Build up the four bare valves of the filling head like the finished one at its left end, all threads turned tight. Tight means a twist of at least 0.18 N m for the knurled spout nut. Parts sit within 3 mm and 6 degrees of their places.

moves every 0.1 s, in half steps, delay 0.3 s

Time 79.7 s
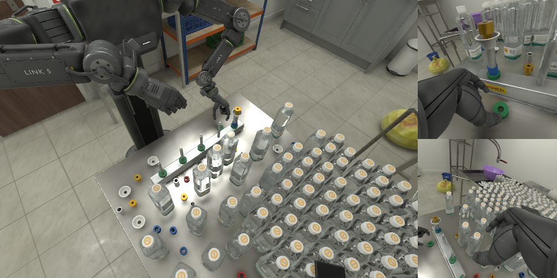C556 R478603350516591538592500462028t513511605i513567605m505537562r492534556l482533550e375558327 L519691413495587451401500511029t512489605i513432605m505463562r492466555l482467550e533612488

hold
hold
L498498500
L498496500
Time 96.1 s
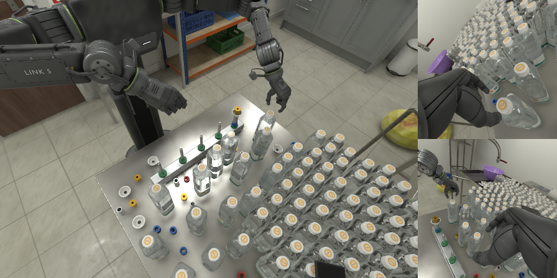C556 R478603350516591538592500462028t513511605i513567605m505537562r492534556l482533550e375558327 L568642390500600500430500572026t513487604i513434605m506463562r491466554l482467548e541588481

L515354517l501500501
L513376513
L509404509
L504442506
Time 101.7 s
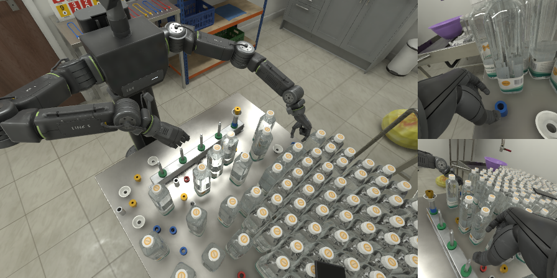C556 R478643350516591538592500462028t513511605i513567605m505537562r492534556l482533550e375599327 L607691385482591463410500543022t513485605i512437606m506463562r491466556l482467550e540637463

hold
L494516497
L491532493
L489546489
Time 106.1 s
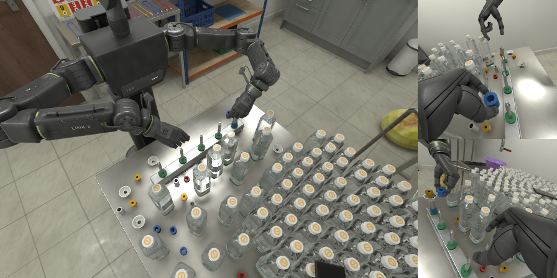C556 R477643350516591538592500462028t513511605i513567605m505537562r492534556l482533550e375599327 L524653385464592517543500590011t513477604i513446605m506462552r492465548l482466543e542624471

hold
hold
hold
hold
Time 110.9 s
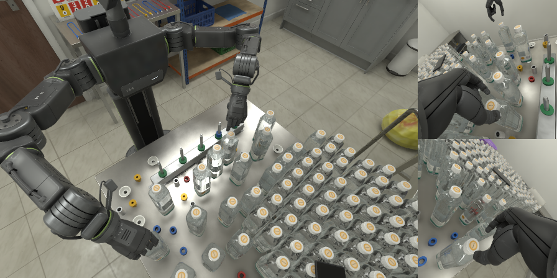C556 R462644271500600500594500465026t513513605i513566605m505537563r492534556l482533550e382606325 L520643366486599501504499600021t513484605i513437606m505464562r492466555l482467550e542615461

R498518502
R496534504
R496548504
R496548504
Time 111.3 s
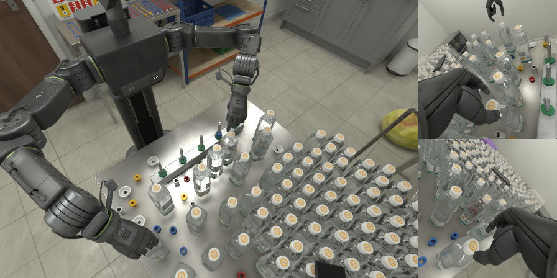C556 R462644271500600500594500465026t513513605i513566605m505537563r492534556l482533550e382606325 L520643366486599501504500600021t513484605i513437606m505464562r492466555l482467550e542615461

R496540502
R498530504t500503500i500497500 L498498502
R498520504t500505500i500495500
R498512504t500505500
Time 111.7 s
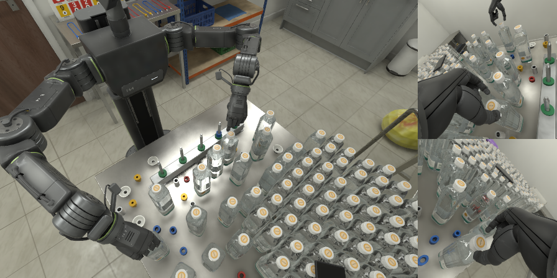C556 R461651271500600500594500465026t513513605i513566605m505537563r492534556l482533550e381609325 L520643366486599501504500600021t513484605i513437606m505464562r492466555l482467550e542615461

Rt500505500i500496500
Rt500504500i500496500
Rt500504500i500496500
Rt500504500i500498500
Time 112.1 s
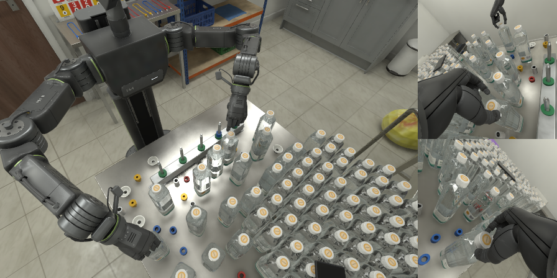C556 R461655271500600500594500465019t513517605i513562605m505537563r492534556l482533550e381611324 L520643366486599501504500600021t513484605i513437606m505464562r492466555l482467550e542615461

Rt500506499i500494499l500500499
Rt501518495i502482495m500500497r500500498l500500498
R500496502t503529488i505471488l501500498
R500490502t503531487i505470487r500500497l501500498
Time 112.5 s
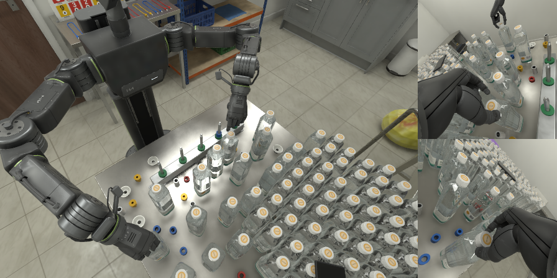C556 R461655271500600500594500465016t513520605i513560605m505537563r492534556l482533550e381611324 L520643366486599501504500600021t513484605i513437606m505464562r492466555l482467550e542615461

R500476502t503532486i506469486m500500497l501500498
R498458502t503531487r500500498
R498440504m500500497r500500498l500500498
R498426504m500500497r500500498l500500498e511468507
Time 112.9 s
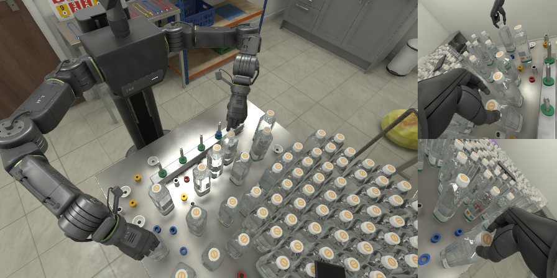C556 R461655271500600500594500465013t513522604i512558605m505537560r492534553l483533548e381611324 L520643365486599501504500600021t513484605i513437606m505464562r492466555l482467550e542615461

R497428508
R493440513m500500498r500500498l500500498
R484462521
R473478532m500501498r500500498l500501498
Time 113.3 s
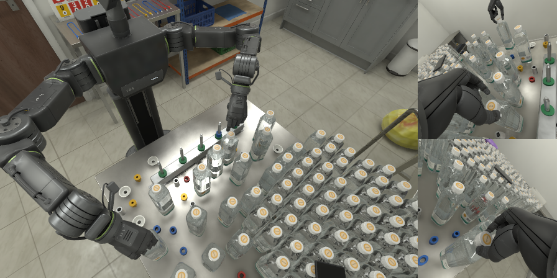C556 R461646271500600500594500465013t513522604i512558605m505537556r492534551l482533546e381608325 L520643365486599501504500600021t513484605i513437606m505464562r492466555l482467550e542615461

R459488544
R451492556
R445494565r499501499l500501499
R444496575e419500519
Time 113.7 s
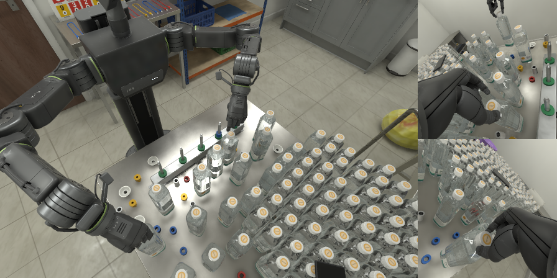C556 R459641274500600500594500465013t513522604i512558605m505537554r492534549l482534544e378604326 L520643365486599501504500600021t513484605i513437606m505464562r492466555l482467550e542615461

R445496581e420500523
R445496585
R449496587r500501499
R453496588
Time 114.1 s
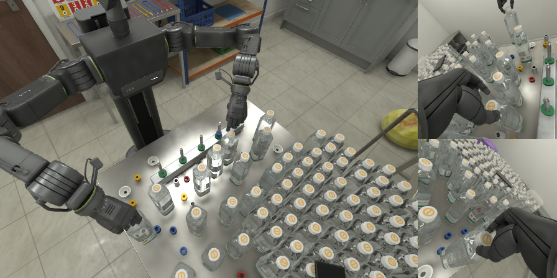C556 R451640283500600500593500464013t513522604i512558605m505538553r492535548l482535543e365605328 L520643365486599501504500600021t513484605i513437606m505464562r492466555l482467550e542615461

R459496586
R465496585
R473496581
R480496578
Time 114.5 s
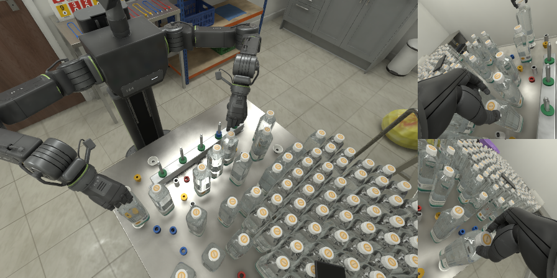C556 R442640298500600499593500464013t513522604i512558605m505538553r491535547l482535542e352606332 L520643365486599501504500600021t513484605i513437606m505464562r492466555l482467550e542615461

R488496569
R493494565
R497496554
R500496548
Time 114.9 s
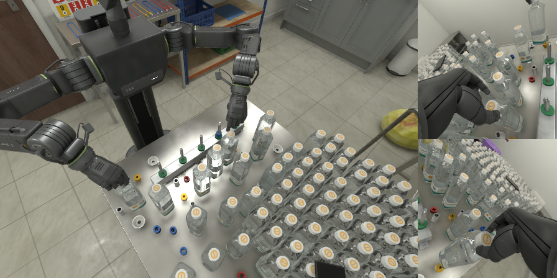C556 R438641309500600500593500464013t513522604i512558605m505538553r491535547l482535542e345609336 L520643365486599501504500600021t513484605i513437606m505464562r492466555l482467550e542615460

R501496538
R502496528
R501502518
R501512512
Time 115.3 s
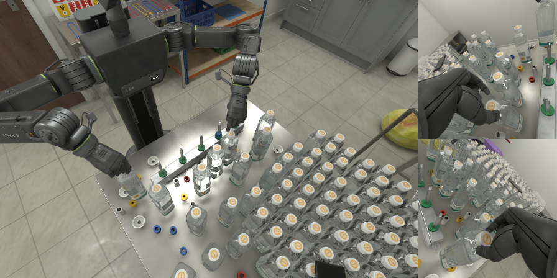C556 R437640319500600500593500464013t513522604i512558605m505538553r491535547l482535542e342610337 L520643365486599501504500600021t513484605i513437606m505464562r492466555l482467550e542615460

R499528506
R498544504
R498552502
R498552502e498508500
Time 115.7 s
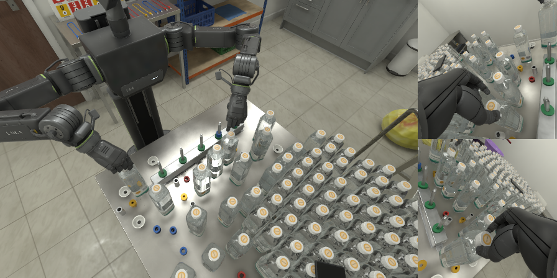C556 R438642321500600500594500465013t513522604i512558605m505538553r491535547l482535542e342610337 L520643365486599501504500600021t513484605i513437606m505464562r492466555l482467550e542615460

R500542504
R500530504
R500520504
R498512502
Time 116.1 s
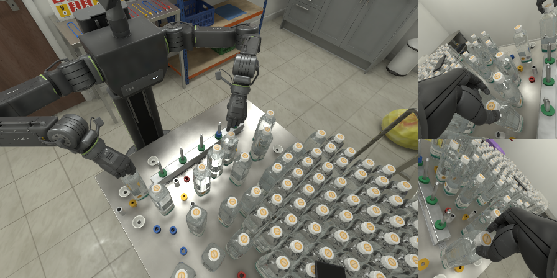C556 R438651321500600500594500465013t513522604i512558605m505538553r491535547l482535542e341612337 L520643365486599501504500600021t513484605i513437606m505464562r492466555l482467550e542615460

R498506502
hold
hold
R500502502t502524491i504476491
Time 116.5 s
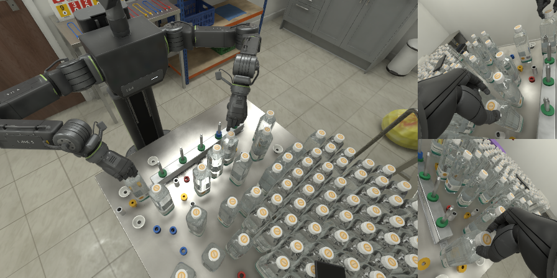C556 R438655321500600500594500465013t513522604i512558605m505538553r491535547l482535542e341613337 L520643365486599501504500600021t513484605i513437606m505464562r492466555l482467550e542615460

Rt500509498i501491498
Rt500499500i500501500
Rt500499500i500501500
Rt500499500i500502500
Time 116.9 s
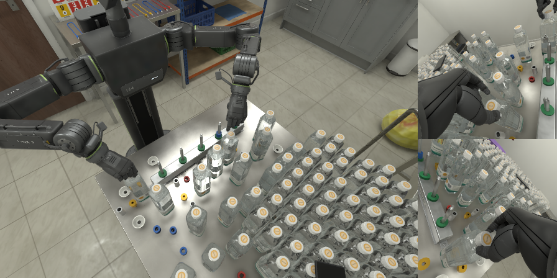C556 R438655321500600500594500465013t513522604i512558605m505538553r491535547l482535542e341613337 L520643366486599501504500600021t513484605i513437606m505464562r492466555l482467550e542615460

Rt500498500i500502500
Rt500493500i500505500m500500501r500500501l500500501
Rt500491499i501507500m500499504r500498503l500499503
Rt500494500i501504500m500498506r500499505l500498505
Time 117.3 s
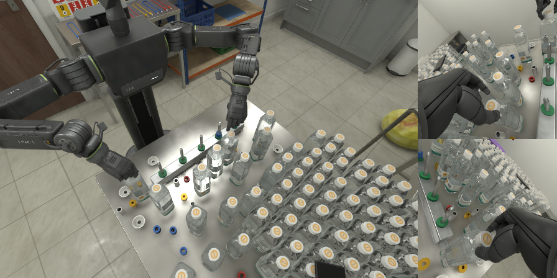C556 R438655321500600500594500465017t513520605i512561605m505538553r491535547l482535542e341613337 L520643366486599501504500600021t513484605i513437606m505464562r492466555l482467550e542615460

Rt500498500m500499506r500499503l500499503
R498492502i500499500m500500505r500500502
R500466500502502498500r500500502l501500501
R503442492504506496500m500500502
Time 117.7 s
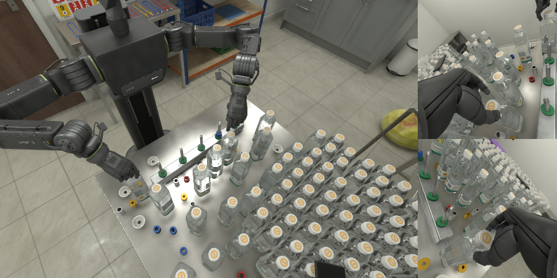C556 R438655321500600500594500465027t513512604i513567605m505536558r492534551l482533546e341613337 L520643365486599501504500600021t513484605i513437606m505464562r492466555l482467550e542615460

R519444458509512493500
R534470423515518491500t500503500i500498500m500500501r500500503l500500503
R545512396519524488500t500507499i500494499r500500502l500500502e552484472
R549550388523528484500t500502500i500498500r500500502l500500502
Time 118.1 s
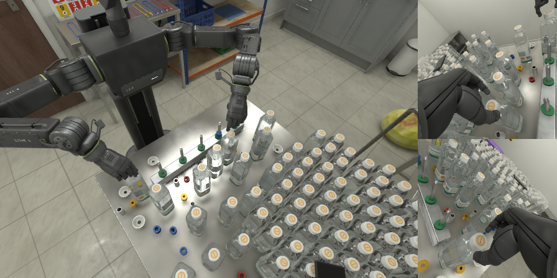C556 R438650320501600501593499463026t513512605i513566605m505536562r492534553l482533547e341612337 L520643365486599501504500600021t513484605i513437606m505464562r492466555l482467550e542615460

R547578390523532484500t500507499i500493499
R542594396525532482500t500499501i500501501
R538606406523532482500t500498500
R533616417523532482500
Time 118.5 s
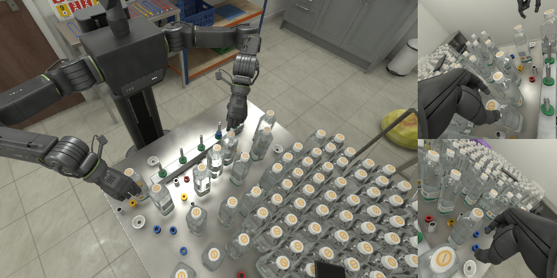C556 R445652305509599513587499451020t513516604i513562605m505536562r492534555l482533550e348610333 L520643365486599501504500600021t513484605i513437606m505464562r492466555l482467550e542615460

R525628436521530484500e556544477
R516634452517526487500i500501500
R508624473511520491500
R503604488507512493500
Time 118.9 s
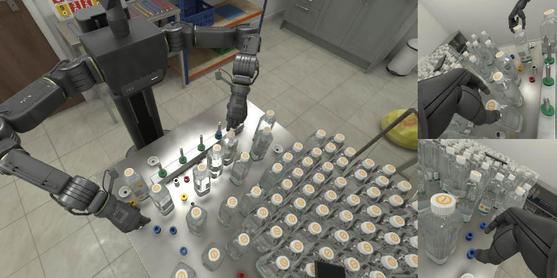C556 R452666291519595523579499438021t513516604i513563606m505536562r492534555l482533550e358614328 L520643365486599501504500600021t513484605i513437606m505464562r492466555l482467550e542615460

R500568498
hold
hold
R498500502498502500500
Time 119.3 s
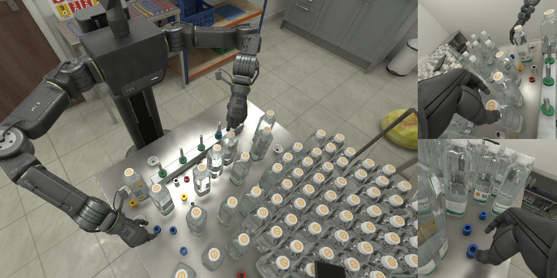C556 R454688285528592529571500429022t513515604i513563606m505537562r492534555l482533550e364622326 L520643365486599501504500600021t513484605i513437606m505464562r492466555l482467550e542615460

hold
hold
hold
hold
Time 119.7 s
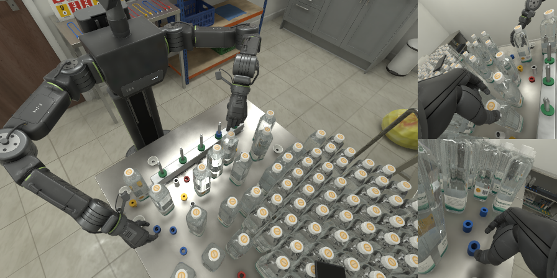C556 R454691285529591528570500429022t513515604i513563606m505537562r492534555l482533550e365624326 L520643366486599501504500600021t513484605i513437606m505464562r492466555l482467550e542615460

R502516506
R507532509
R509546513
R509548513502500500500
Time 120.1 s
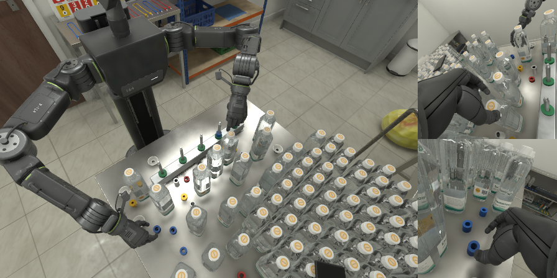C556 R454691285529591528570500428022t513515604i513563606m505537562r492534555l482533550e365624326 L520643365486599501504500600021t513484605i513437606m505464562r492466555l482467550e542615460

R509540511
R507530509t500503500i500496500
R505518508t500505500i500494500
R502510506
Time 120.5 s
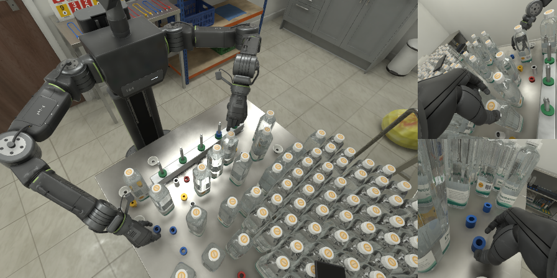C556 R456698287529591529570500428022t513515604i513563606m505537562r492534555l482533550e367627326 L520643365486599501504500600021t513484605i513437606m505464562r492466555l482467550e542615460

Rt500504500i500494499
Rt500503500i500494500
Rt500503500i500495500
Rt500501500i499500500
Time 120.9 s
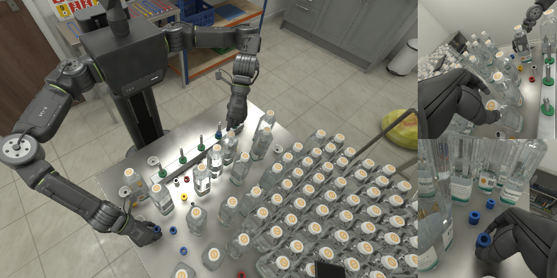C556 R456701288529591529570500428015t513519604i513558606m505537562r492534555l482533550e369629326 L520643366486599501504500600021t513484605i513437606m505464562r492466555l482467550e542615460

Rt500505499i500496498m500500499
Rt501511498i502490497m500500497r500500498l500500498
R498482502t501515496i503486495l501500498
R498450502m500500497r500500497e494472499
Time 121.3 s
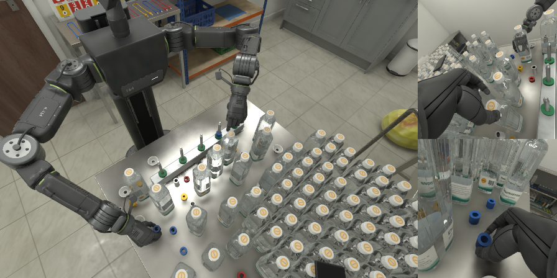C556 R456701288529591529570500428013t513520604i512555606m505537562r492534555l482533550e369629326 L520643366486599501504500600021t513484605i513437606m505464562r492466555l482467550e542615460

R498410502t501515496i502486496m500500497l501500498e486452499
R500374504498502500500r500500498
R498354504500508500500m500500497r500500498l500500498
R498344504500518500500r500500498l500500498
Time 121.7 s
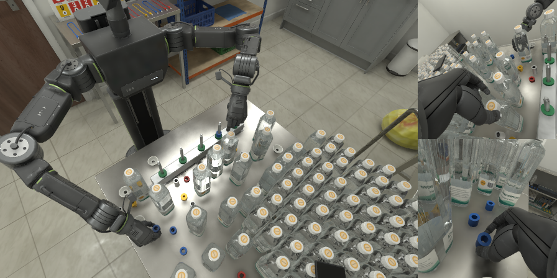C556 R456697287529591529570500428010t513522604i514554605m505537559r492534553l483533548e368628326 L520643365486599501504500600021t513484605i513437606m505464562r492466555l482467550e542615460

R499344506500526500500
R499346510500534500500m500500498r500500498l500500498e477434514
R498352526500540500500e481434516
R498360546500544500500e481438518
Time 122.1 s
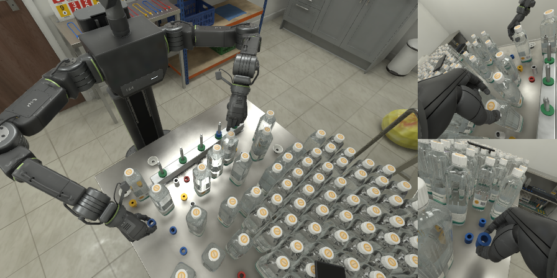C556 R456675288531591527565500424010t513522604i514554605m505537556r492534551l482533546e363617326 L520643366486599501504500600021t513484605i513437606m505464562r492466555l482467550e542614461

R498380574500546500500t502514496m500501498r500501498l500501499e481448518
R499408602500548500500e489454515
R500442624500548500500e501460510
R502474640500548500500e518462504
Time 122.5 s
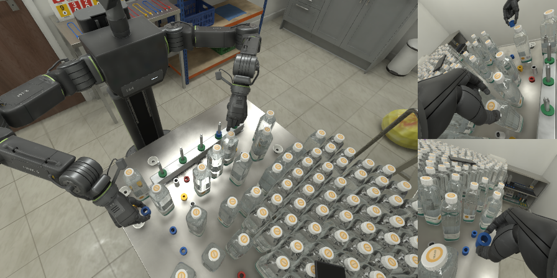C556 R456654290535591520550500413010t513522604i514554605m506537554r492534549l482533544e359607329 L520643365486599501504500600021t513484605i513437606m505464562r492466555l482467550e542615460

R502502646500546500500e538466497
R503524650502544500500e562452497
R500544644502542500500e588432501
R499564635502538502500e613416509
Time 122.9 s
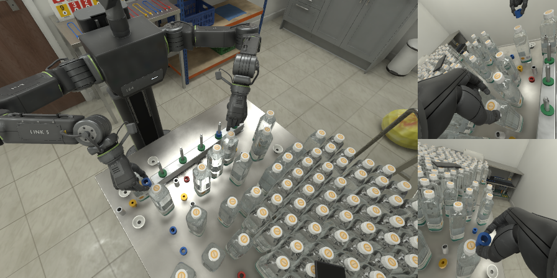C556 R457642308540591510525499403011t513522604i514554605m506538553r492535548l482534543e357600331 L520643366486599501504500600021t513484605i513437606m505464562r492466555l482467550e542615460

R499580606502530502500e622422514
R498588568502522502500e611446513
R497574534502514502500e581476505
R495546512
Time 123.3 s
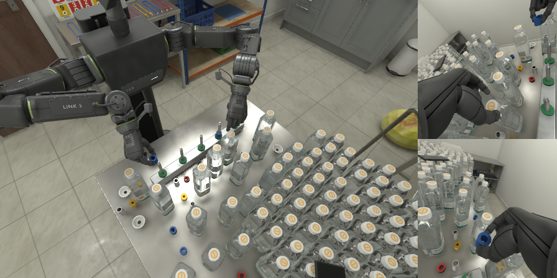C556 R457648333542591499498499400011t513522604i514554605m506538553r492535548l482534543e369590331 L520643366486599501504500600021t513484605i513437606m505464562r492466555l482467550e542615460

hold
hold
hold
hold
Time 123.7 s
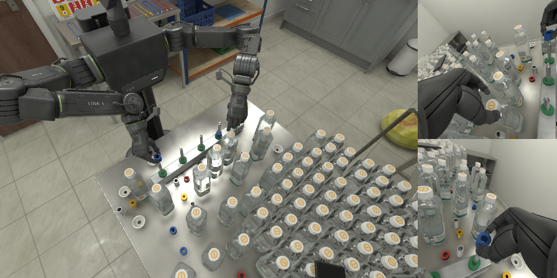C556 R457659339541591496490500400011t513522604i514554605m506538553r492535548l482534543e383584333 L520643366486599501504500600021t513484605i513437606m505464562r492466555l482467550e542615460

R498508500
R498516500
R496526500
R496530500
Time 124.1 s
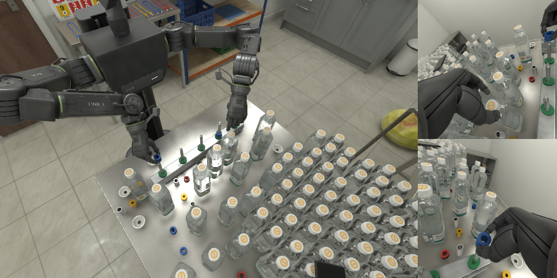C556 R457660339541591496490500400011t513522604i514554605m506538553r492535548l482534543e384584333 L520643366486599501504500600021t513484605i513437606m505464562r492466555l482467550e542615460

R496536500t503514496r499501499l500501499
R498542500
R498558502e531532487
R498576502e543544486
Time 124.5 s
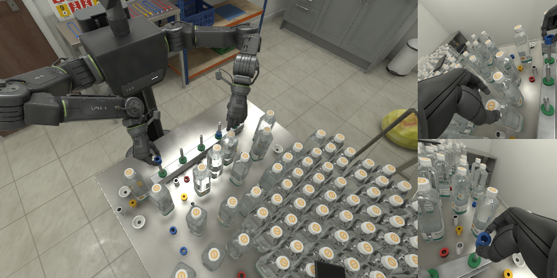C556 R457664339541591496490500400011t513522604i514554605m506538553r492535548l482534543e385586332 L520643366486599501504500600021t513484605i513437606m505464562r492466555l482467550e542615460

R498590502e547554484
R500592502e547562484
R498572502
R498548502
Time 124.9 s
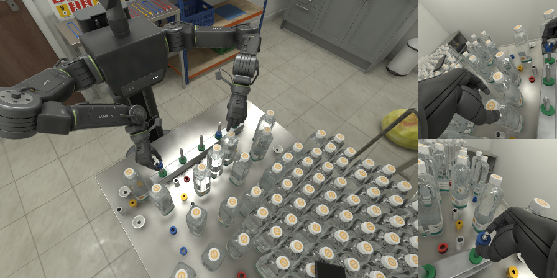C556 R457674338541591496490500400011t515523604i514554605m506538553r491535547l482535542e389591330 L520643366486599501504500600021t513484605i513437606m505464562r492466555l482467550e542615460

hold
R498510502
hold
hold
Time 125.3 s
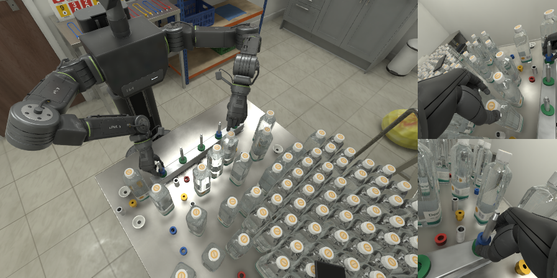C556 R457685338541591496490500400011t515523604i514554605m506538553r491535547l482535542e395600327 L520643365486599501504500600021t513484605i513437606m505464562r492466555l482467550e542615460

hold
R500500502t500510497i500489496
Rt500503499i500496499e496514496
Rt500499500i500501500e492520495
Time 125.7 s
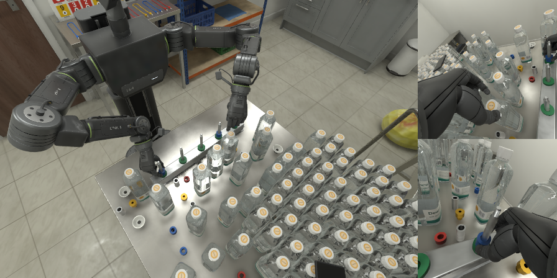C556 R457686338541591496490500400011t515523604i514554605m506538553r491535547l482535542e396601327 L520643366486599501504500600021t513484605i513437606m505464562r492466555l482467550e542615460

R498494502t500499500i501501500
R498468500t500498500i501501500
R500434500t501500500i501500500
R500396498t501497500i501503500
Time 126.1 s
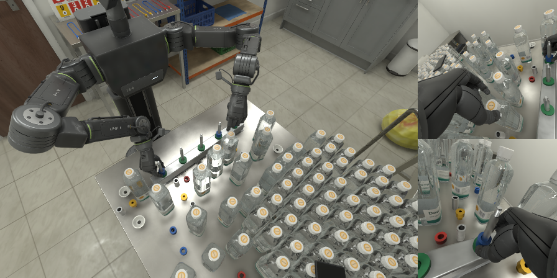C556 R457686339541591496490500400013t514521604i513556606m506538553r491535547l482535542e395602327 L520643366486599501504500600021t513484605i513437606m505464562r492466555l482467550e542615460

R502370496t500494500i500507500m500499504r500498502l500499501
R502358482500494498500t499495500i499506500m500498506r500499505l501498504e422424529
R505358467500486498500t498497500m500499507l500499503
R509370441502476496500m500500505r500500503l501499505
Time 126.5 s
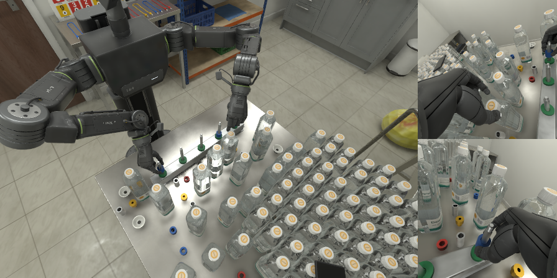C556 R457675338541591496490500400016t515519604i514558606m506538553r491535547l481535542e390598327 L520643366486599501504500600021t513484605i513437606m505464562r492466555l482467550e542615460

R513386419501468494500i499501500m500501504r500500502
R517408396503462490500l501499503e402530506
R520430382503458490500r500500502e426542500
R523454372503454490500l500500501
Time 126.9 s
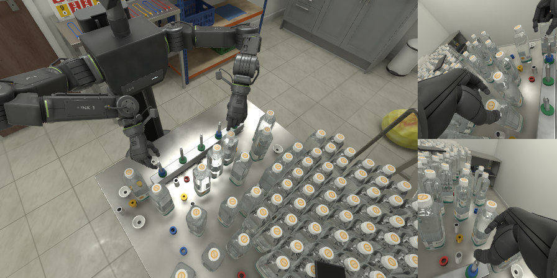C556 R458653332542591500498501400022t513515604i513563606m506536560r491534552l482533547e376587332 L520643366486599501504500600021t513484605i513437606m505464562r492466555l482467550e542615460

R523472368503452490500r500500502l500500501
R523492366501452488500
R523510368501452486500
R522538376501454486500
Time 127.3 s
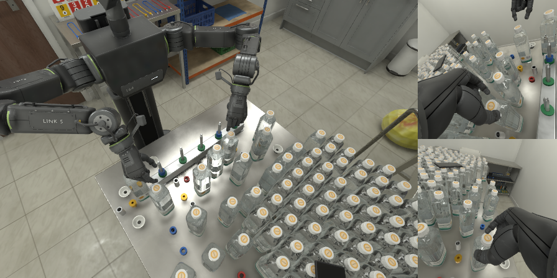C556 R462642314544589514522504403022t513515604i512563606m506537562r491534554l482533549e362592332 L520643366486599501504500600021t513484605i513437606m505464562r492466555l482467550e542615460

R521566388501454486500
R517598412501456488500
R513622437501456488500
R507640465501460490500
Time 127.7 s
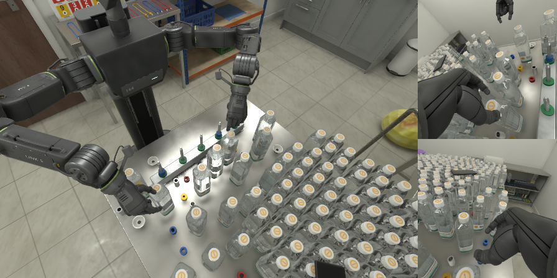C556 R466644293544585528548504412022t513515604i512563606m506537562r491534555l482532550e364599330 L520643366486599501504500600021t513484605i513437606m505464562r492466555l482467550e542615460

R503648484501464492500e545608488
R502650496501472494500e546600494
R500644502502480496500e546590498
R500626504
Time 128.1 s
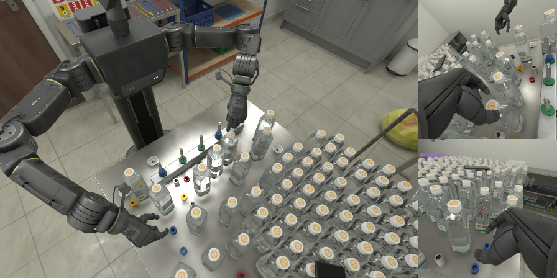C556 R468663283541582539568501427022t513515604i512563606m506537562r491534555l482533550e371615325 L520643365486599501504500600021t513484605i513437606m505464562r492466555l482467550e542615460

R498602504
R498564504
R498532504
hold
